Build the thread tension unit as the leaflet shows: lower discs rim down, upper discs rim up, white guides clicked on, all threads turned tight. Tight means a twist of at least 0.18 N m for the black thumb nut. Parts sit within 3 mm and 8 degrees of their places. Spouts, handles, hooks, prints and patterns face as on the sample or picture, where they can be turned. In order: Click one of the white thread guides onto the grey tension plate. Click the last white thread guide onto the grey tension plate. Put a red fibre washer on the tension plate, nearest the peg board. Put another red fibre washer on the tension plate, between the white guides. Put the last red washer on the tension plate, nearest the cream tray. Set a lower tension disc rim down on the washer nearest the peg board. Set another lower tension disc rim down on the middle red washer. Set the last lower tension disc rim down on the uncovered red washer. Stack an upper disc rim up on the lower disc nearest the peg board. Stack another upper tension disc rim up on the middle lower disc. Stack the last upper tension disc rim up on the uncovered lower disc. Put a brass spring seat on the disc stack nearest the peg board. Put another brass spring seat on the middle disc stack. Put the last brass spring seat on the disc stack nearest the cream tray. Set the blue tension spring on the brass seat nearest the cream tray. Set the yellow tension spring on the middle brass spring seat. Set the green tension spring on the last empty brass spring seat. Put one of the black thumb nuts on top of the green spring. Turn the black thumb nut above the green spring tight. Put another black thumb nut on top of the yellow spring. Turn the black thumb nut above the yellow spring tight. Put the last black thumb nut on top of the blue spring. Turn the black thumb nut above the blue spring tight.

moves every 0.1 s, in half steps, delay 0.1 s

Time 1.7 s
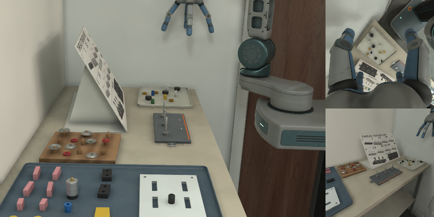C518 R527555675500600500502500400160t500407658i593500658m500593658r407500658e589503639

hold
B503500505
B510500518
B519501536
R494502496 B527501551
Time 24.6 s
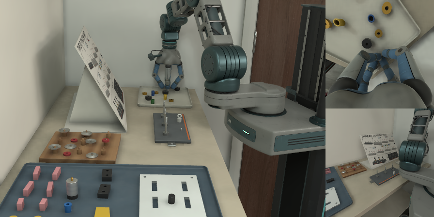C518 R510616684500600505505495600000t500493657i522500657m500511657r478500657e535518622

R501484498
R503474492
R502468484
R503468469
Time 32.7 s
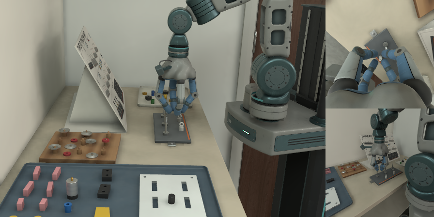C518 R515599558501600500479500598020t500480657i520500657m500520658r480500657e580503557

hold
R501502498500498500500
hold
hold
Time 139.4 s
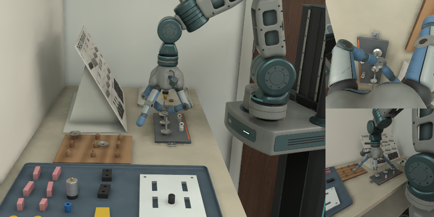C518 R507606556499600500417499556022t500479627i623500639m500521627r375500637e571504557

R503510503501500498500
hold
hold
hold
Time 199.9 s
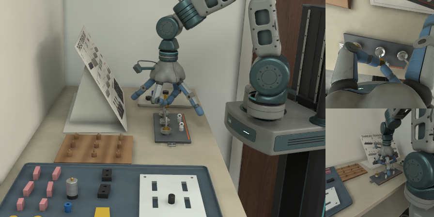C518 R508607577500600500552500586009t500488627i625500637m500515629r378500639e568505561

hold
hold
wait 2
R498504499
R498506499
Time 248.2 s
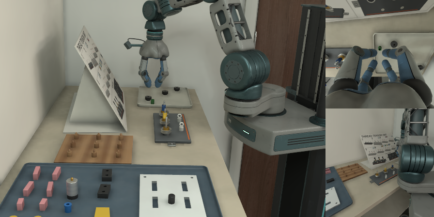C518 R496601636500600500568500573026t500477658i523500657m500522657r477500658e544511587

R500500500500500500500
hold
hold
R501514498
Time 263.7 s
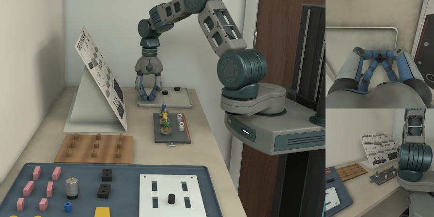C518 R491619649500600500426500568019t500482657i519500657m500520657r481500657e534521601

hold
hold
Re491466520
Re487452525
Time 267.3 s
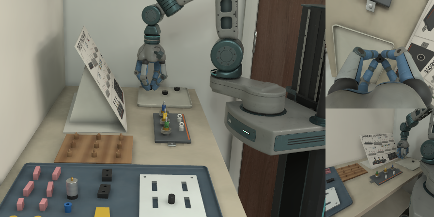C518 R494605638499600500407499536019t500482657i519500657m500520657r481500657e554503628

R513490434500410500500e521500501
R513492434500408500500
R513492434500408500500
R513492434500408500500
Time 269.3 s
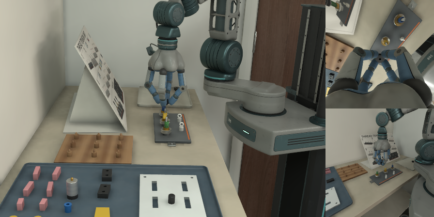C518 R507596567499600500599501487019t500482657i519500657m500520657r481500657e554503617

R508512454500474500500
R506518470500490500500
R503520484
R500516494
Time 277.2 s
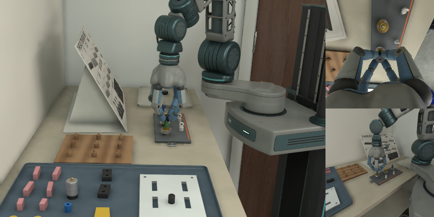C518 R509605558500600500574500433019t500482656i519500657m500520656r481500657e547503606

R500500500500606500500
R500500500500604500500
R500500500500604500500
R500500500500604500500
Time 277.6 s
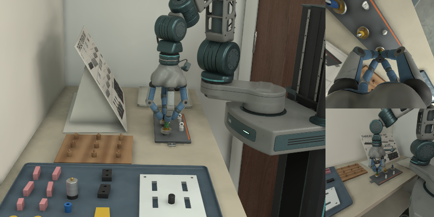C518 R509605558500600500506500400019t500482656i519500657m500520656r481500657e548503606

R500500500500604500500
R500500500500606500500
R498500499500606500500
R497500501500604500500e498500499
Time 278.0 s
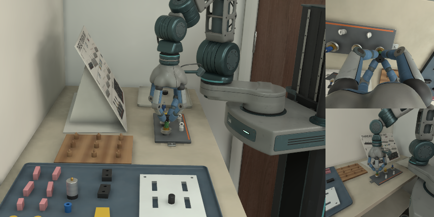C518 R509605558500600500434500425019t500482656i519500657m500520656r481500657e549503605

R497500501500604500500
R497500501500604500500
R497502501500606500500
R497502501500606500500
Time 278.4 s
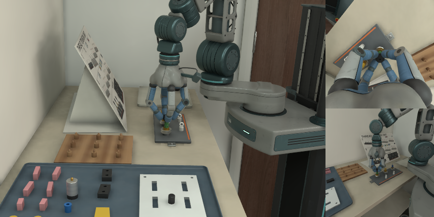C518 R509605558500600500400500491019t500482656i519500657m500520656r481500657e549503604

R497500501502606501500
R497500501502604501500
R499502502499604502500
R499502502499606502500
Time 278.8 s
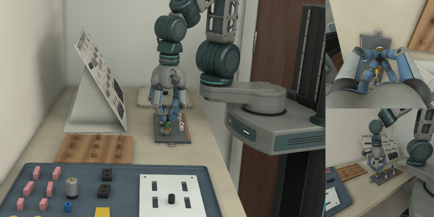C518 R509605558500600500422500563019t500482656i519500657m500520656r481500657e551503603

R499500502500606500500e504500495
R499500502500604500500
R499502504500604500500
R499502504500606500500
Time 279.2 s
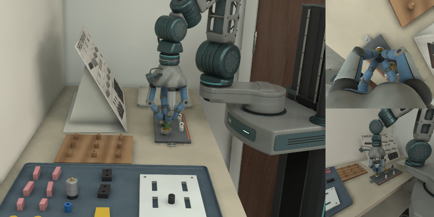C518 R509605558500600500479500598019t500482656i519500657m500520656r481500657e552503602

R499502504500598500500
R499500504502562501500
R499500502502524501500
hold
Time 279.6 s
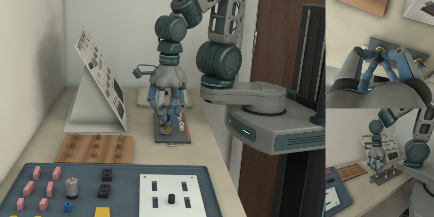C518 R509605558500600500544500590019t500482656i519500657m500520656r481500657e555503599

hold
R499502502500496500500t500507497i487499493m500488494r514499493
R499502504500490500500t500502499i495500498m500496498r505500498
R499500504500476500500t500499500i501500500m500501500r499500500
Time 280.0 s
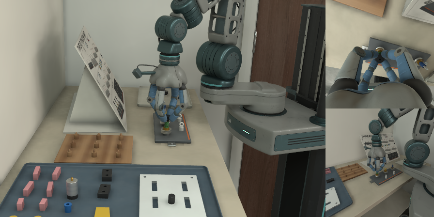C518 R509605558500600500543500590019t500482656i519500657m500520656r481500657e555503599

R499500502501460498500t500497500i503500500m500503500r497500500
R501502503501438498500t500496500i505500500m500505500r496500500
R501502503500418500500
R500500500500404500500t500498500m500502500e486500516
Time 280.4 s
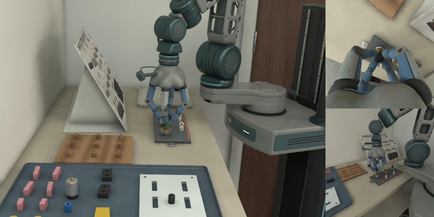C518 R509606558500600500509500600027t500478657i522500657m500523657r477500657e554503600

R500500500500396500500
R500500500500392500500t500499500i501500500r499500500
R500498500500392500500t500498500i502500500m500501500r498500500
R500500500500392500500
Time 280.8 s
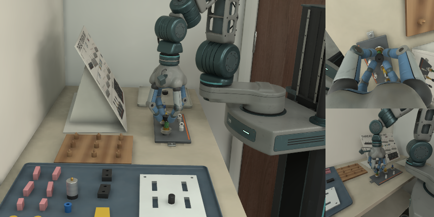C518 R509606558500600500437499578030t500476657i524500657m500525657r476500657e551503603

R500500500501392498500t500498501m500502501
R500500500501392498500
R500500500500392500500
R500500500500394500500r499500500
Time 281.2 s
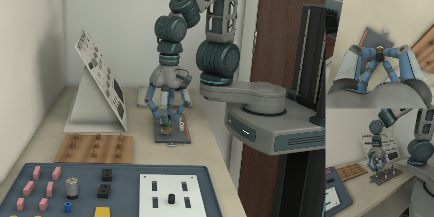C518 R509606558500600501400500510034t500474658i526500657m500526657r474500657e550503604

R500500500500394500500
R500500500501392498500
R500500500501392498500
R500500500500392500500
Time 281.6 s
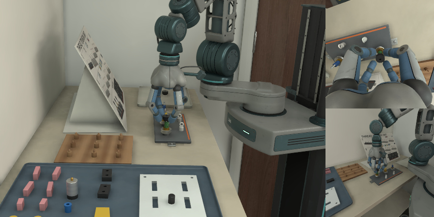C518 R509606558500600500423500436034t500474658i526500657m500527658r473500657e549503605

R500500500500392500500
R500500500500392500500
R500500500500392500500
R500500500500392500500
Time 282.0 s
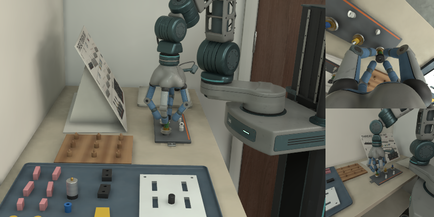C518 R509606558500600500492500400034t500474658i526500657m500527658r473500657e548503605

R500500500500392500500
R500500500500394500500
R500500500500394500500
R500500500500392500500
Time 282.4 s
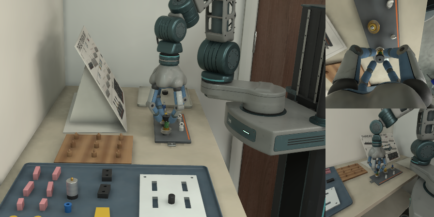C518 R509606558500600500558500419034t500474658i526500657m500527658r473500657e548503606

R500500500500392500500
R500500500500392500500
R500500500500392500500
R500498500500392500500
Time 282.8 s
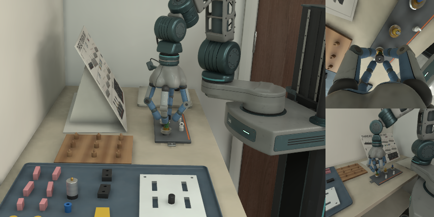C518 R509606558500600500600500495034t500474658i526500657m500527658r473500657e547503606

R500498500500400500500
R500500500500436500500
hold
hold
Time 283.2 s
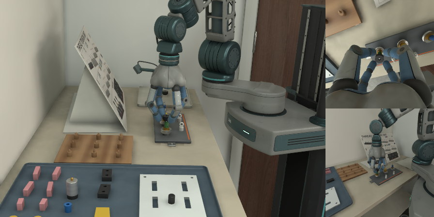C518 R509606558500600500586500550034t500474658i526500657m500527658r473500657e547504606

hold
R500500500500506500500t500506500i496500501m500495500r504500500
R500500500500514500500
R500500500500530500500t500506500m500495500r504500500
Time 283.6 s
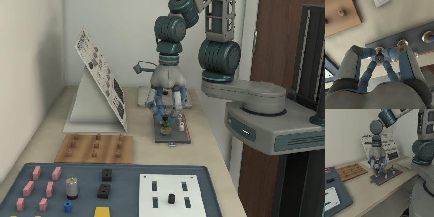C518 R509606558500600500588500548030t500476658i525500657m500525658r475500657e547504606

R500500500499548502500t500506500i495500500m500495500r504500500
R500500500499572502500t500501500i494500500m500495500r504500500
R500500500500594500500i494500500m500499500r504500501
R500500500501604498500t500503499i498500499m500498499r501500500
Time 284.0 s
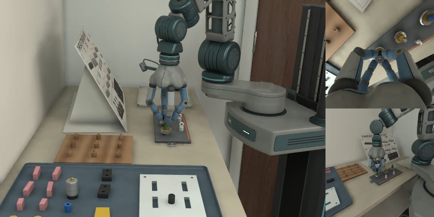C518 R509606558499600500599501516022t500480659i520500658m500521658r478500657e548503606

R500500500500606500500t500509497i492500496m500491496r507500497
R500502500500606500500t500513494i486500492m500484492r514500492e497500503
R500500500500606500500t500514493i481500490m500480490r518500490
R500500500500604500500
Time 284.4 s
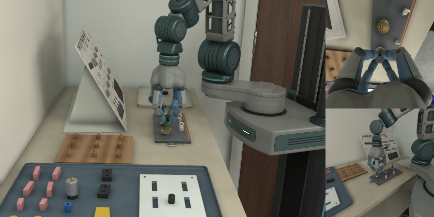C518 R509606558500600500576500435019t500482658i519500658m500520658r480500657e547503606

R500500500500606500500
R500498500500606500500m500481490
R500498500500606500500
R498500499500606500500
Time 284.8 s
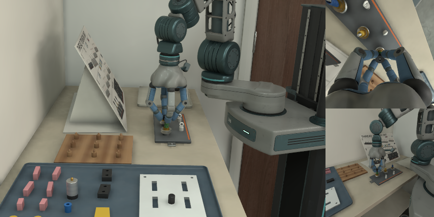C518 R509606558500600500508500400019t500482658i519500657m500520658r481500657e548503606

R498500499500606500500
R498498499500606500500
R498498499500606500500
R497500501499606502500
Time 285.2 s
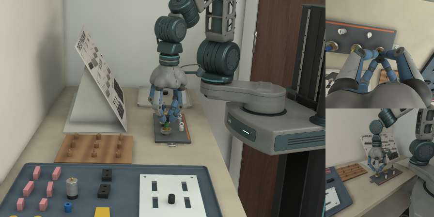C518 R509606558500600500436500423019t500482658i519500657m500520657r481500657e548503605

R497500501499606502500
R497498501500606500500
R497498501500606500500
R497500501500606500500e500500500
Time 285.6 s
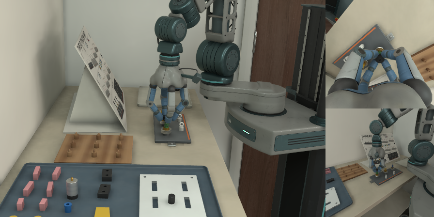C518 R509606558500600500400500490019t500482658i519500657m500520657r481500657e549503604

R497498501500606500500
R497498503500606500500
R499500502502606501500
R499500504501606503500
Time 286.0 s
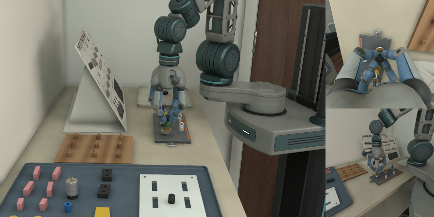C518 R509606558500600500422500563019t500482658i519500657m500520657r481500657e550503603

R499498504500606500500
R499498504500606500500
R499500504500606500500
R499498502502606501500
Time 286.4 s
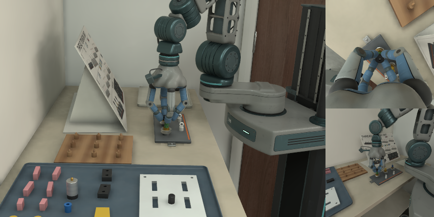C518 R509606558500600500489500599019t500482658i519500657m500520657r481500657e552503601

R501498503502598501500e508500494
R501500503500562500500
R501498503500524500500
hold
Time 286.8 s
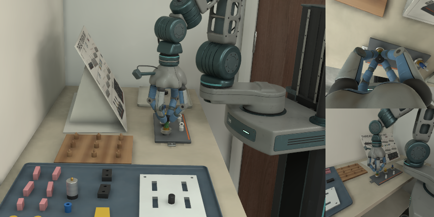C518 R509606558500600500544500590019t500482658i518500657m500520657r480500657e554503600

hold
R501498503500494500500t500510496i486500493m500486493r512500494
R501500503500488500500t500503499i495500498m500495498r504500498
R501498503500476500500t500499500i501500500m500501500r499500500
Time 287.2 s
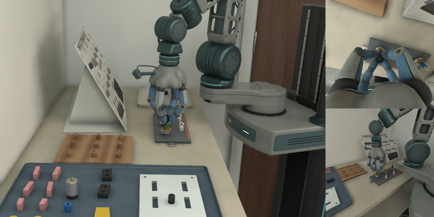C518 R509606558500600500543500590019t500482658i519500657m500520657r480500657e554503600

R501498503500462500500t500497500i503500500m500503500r497500500
R499500502500438500500t500495500i505500500m500505500r495500500
R499500502501418498500t500493499i507500500m500507500r492500500
R500500500501404498500t500494499m500504500r496500500
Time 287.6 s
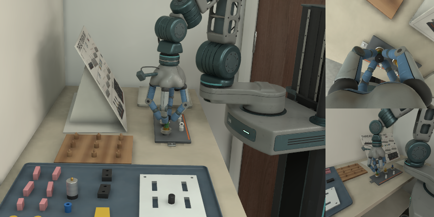C518 R509606558500600500510500600027t500477658i522500658m500523658r476500657e553503601

R500500500500396500500t500497499i503500500
R500500500500392500500
R500500500500392500500
R500500500500392500500
